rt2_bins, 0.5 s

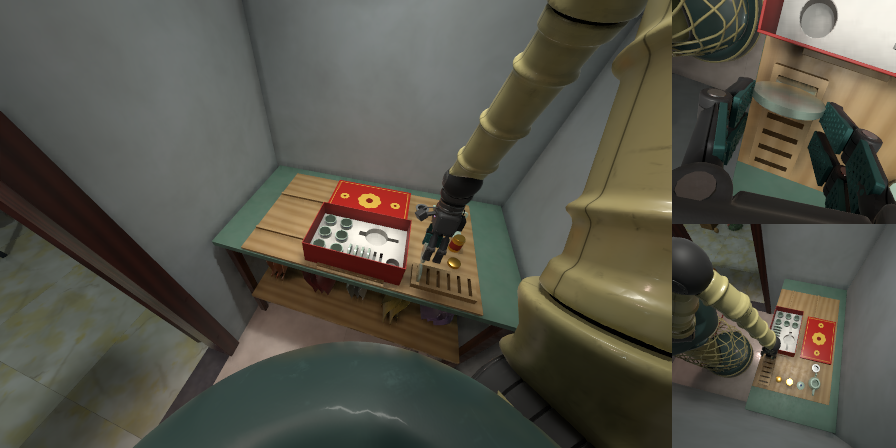R 460 -410 177, -15 10 -98, 83 -52 -18, 61. Base. Head -14 47. Camera 127 -20 732, 67 -17 -73, -25 -97 0

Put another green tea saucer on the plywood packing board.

0 111 102 73 128 128 128 137 128 128 128 128 128
